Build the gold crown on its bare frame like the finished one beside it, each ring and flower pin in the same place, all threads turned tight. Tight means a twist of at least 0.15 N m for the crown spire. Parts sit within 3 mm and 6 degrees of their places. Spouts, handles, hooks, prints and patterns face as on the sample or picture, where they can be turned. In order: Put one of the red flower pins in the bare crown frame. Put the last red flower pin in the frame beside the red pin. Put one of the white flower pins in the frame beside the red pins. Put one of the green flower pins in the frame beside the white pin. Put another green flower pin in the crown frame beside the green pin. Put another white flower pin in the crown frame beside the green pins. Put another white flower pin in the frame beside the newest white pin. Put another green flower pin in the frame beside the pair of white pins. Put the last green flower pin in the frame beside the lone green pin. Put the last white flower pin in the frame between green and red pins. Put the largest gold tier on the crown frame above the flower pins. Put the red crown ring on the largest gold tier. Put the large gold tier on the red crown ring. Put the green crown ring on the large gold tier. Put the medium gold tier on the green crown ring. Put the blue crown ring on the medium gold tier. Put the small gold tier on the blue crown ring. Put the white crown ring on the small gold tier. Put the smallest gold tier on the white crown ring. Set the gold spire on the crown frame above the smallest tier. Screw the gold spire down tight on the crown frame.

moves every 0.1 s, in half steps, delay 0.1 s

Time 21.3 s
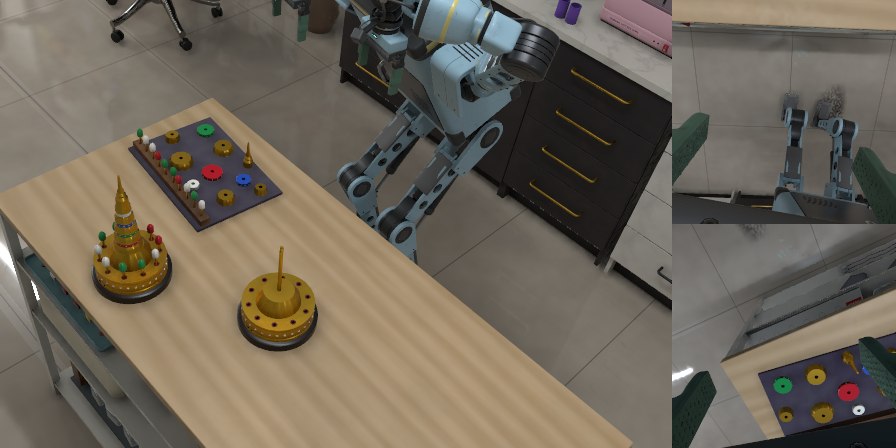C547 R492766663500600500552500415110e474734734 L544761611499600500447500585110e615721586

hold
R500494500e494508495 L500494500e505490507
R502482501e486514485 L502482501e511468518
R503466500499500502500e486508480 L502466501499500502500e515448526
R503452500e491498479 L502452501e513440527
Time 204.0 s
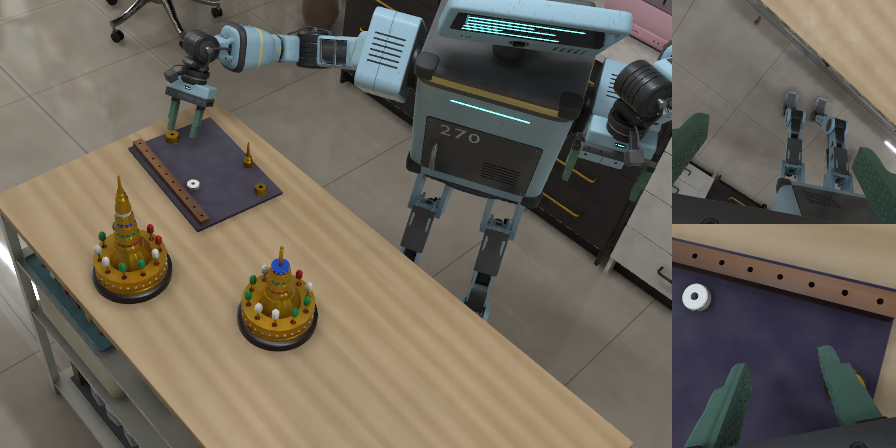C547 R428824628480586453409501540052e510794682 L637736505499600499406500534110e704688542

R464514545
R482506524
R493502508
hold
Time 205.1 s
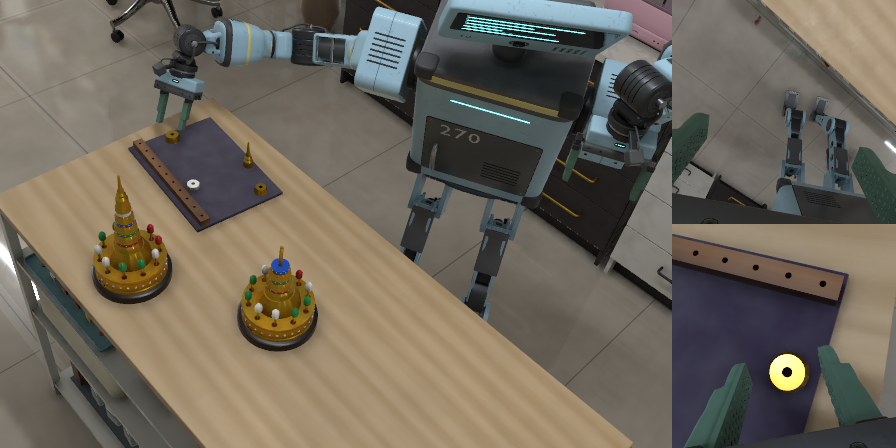C547 R421827637480586454409500541052e507791682 L637736505499600499406500534110e704688542

R500498503e499456520
Re497452519
Re494450516
R500500500502502501500e492456512
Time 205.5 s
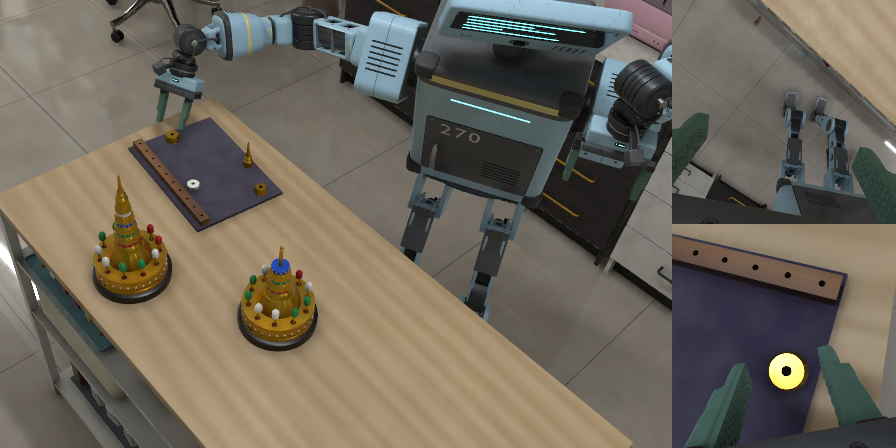C547 R421827637480586454409500540052e506780687 L637736505499600499406500534110e704687542

Re495458512
R500500500500500500500
hold
hold
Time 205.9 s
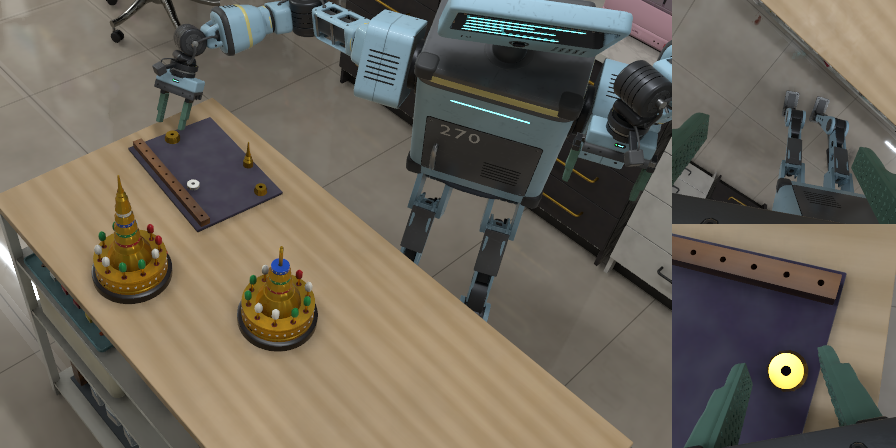C547 R421827637479587455409500541052e505772689 L637736505499600500406500534110e704688542

hold
R501510498
R501522496e501516496
R500534494e502532491
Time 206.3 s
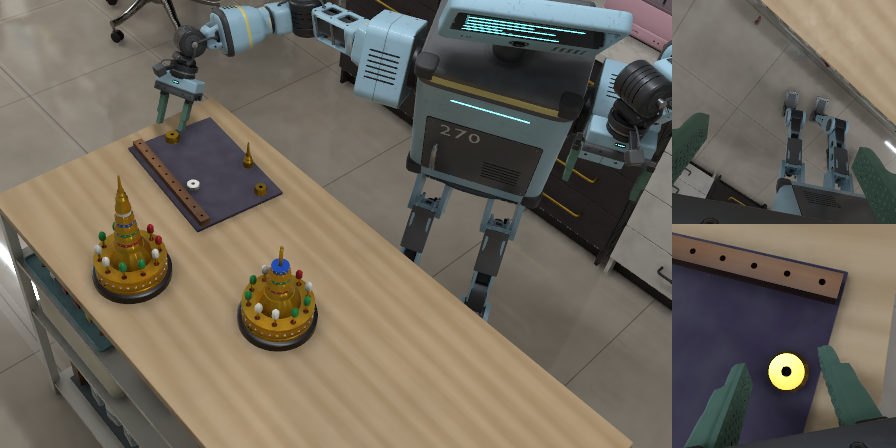C547 R421829636479587454409500541052e505772689 L637736505499600499406500534110e704688542

R501540496e501534490
R501536498e502520494
R500522500
R500510500
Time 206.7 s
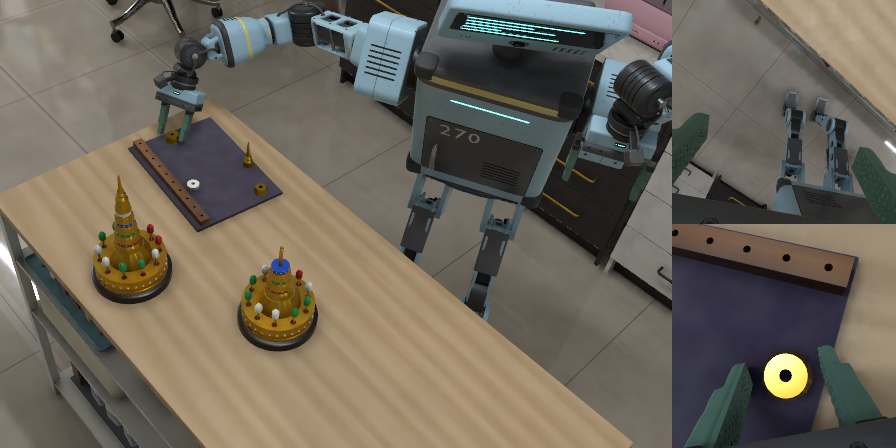C547 R421836636479587454409500541052e505778687 L637736505499600499406500534110e704688542

hold
hold
R500500500500500500460
R500500500500500500460
R500500500500500500460
